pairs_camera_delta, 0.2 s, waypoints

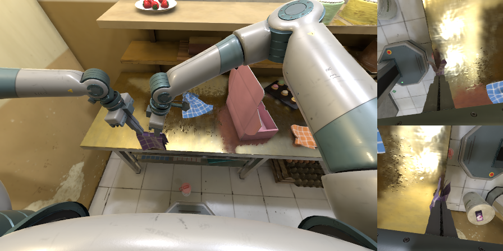R -139 34 614, -24 55 80, -8 81 -58, 3. L -219 23 622, 23 58 78, 8 -81 58, 2. Base. Head 3 54. Camera 673, 0 -58 -81

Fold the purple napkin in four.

R: position x=-2 y=+39 z=-13 rotation rx=-0.7 ry=+0.0 rz=-0.1 grip=-3 | L: position x=-2 y=+39 z=-12 rotation rx=-0.7 ry=+0.0 rz=+0.0 grip=-2 | base forward=-1 left=+0 turn_left=+0.0
